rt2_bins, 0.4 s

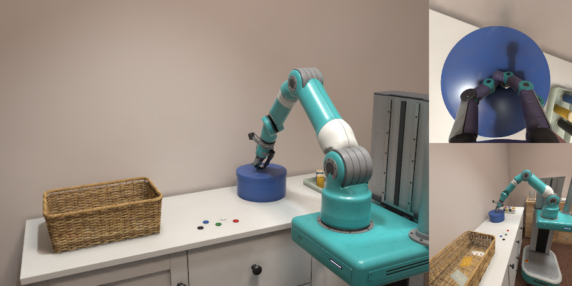R 37 -547 116, -4 -54 -84, -93 -29 23, 0, tips 0 -6 120, 10 -5 118, -10 20 123. Camera 770 859 593, -35 -91 -23, -93 37 -3

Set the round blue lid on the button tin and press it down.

0 128 128 118 128 128 128 255 128 128 128 128 128 128 128 128 128
